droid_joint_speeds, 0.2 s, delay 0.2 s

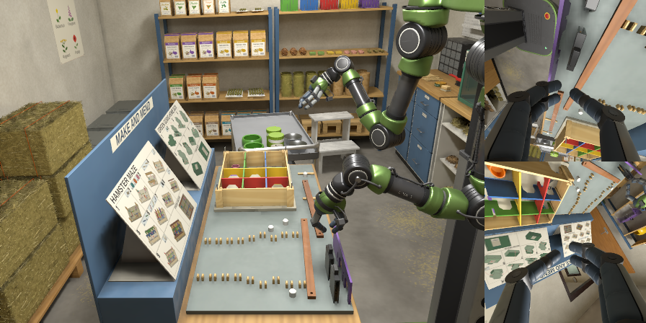R joints 61 9 129 40 -98 -129, 430 -458 1247, 64 57 -52, -47 82 33, 12, tips 0 -15 145, 12 14 146, -12 14 147. L joints -9 -11 123 5 -75 -157, 430 109 1021, -8 -32 -94, 99 11 -12, 12, tips 0 15 146, 12 -14 146, -12 -14 147. Torso joints 781. Base. Camera 672 1141 1710, 1 -91 -40, -100 0 -4

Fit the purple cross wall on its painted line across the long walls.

[0.00, 0.00, -0.01, 0.00, 0.00, 0.00, 0.90, 0.000, 0.000, 0.000, 0.000, 0.000, 0.000, 0.000, 0.000, 0.000, -0.22, -0.05, -0.03, -0.12, 0.06, 0.00, 0.90, 0.000, 0.000, 0.000, 0.000, 0.000, 0.000, 0.000, 0.000, 0.000, 0.000, 0.000, 0.000, 0.00]
